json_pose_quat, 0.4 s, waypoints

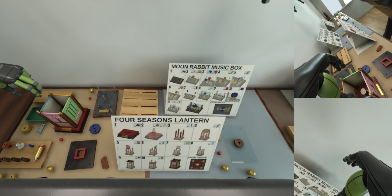R 530 -289 571, -1 0 -100, 100 0 -1, 96, tips 15 -12 123, 21 106 124, 4 106 125, -13 107 122, -28 104 102. L 387 457 296, -2 -14 -99, -1 99 -14, 64, tips 15 -7 124, 24 -86 125, 6 -86 125, -10 -40 66, -21 -39 60. Base. Head 0 55. Camera 96 1 684, 57 0 -82, 0 -100 0
{"right": {"position": [0.530, -0.289, 0.571], "rotation": [0.002, -0.707, -0.707, 0.003], "gripper": 0.096, "thumb": [0.015, -0.012, 0.123], "index": [0.021, 0.106, 0.124], "middle": [0.004, 0.106, 0.125], "ring": [-0.013, 0.107, 0.122], "little": [-0.028, 0.104, 0.102]}, "left": {"position": [0.387, 0.457, 0.296], "rotation": [0.008, 0.003, -0.998, 0.068], "gripper": 0.064, "thumb": [0.015, -0.007, 0.124], "index": [0.024, -0.086, 0.125], "middle": [0.006, -0.086, 0.125], "ring": [-0.010, -0.040, 0.066], "little": [-0.021, -0.039, 0.060]}, "base": [0.000, 0.000, 0.000], "head": [0.001, 0.960]}

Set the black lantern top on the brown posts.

{"right": {"rotation": [0.002, -0.707, -0.708, 0.002]}, "left": {"position": [0.294, 0.382, 0.199], "rotation": [0.005, 0.020, -0.999, 0.036]}, "head": [-0.002, 0.958]}
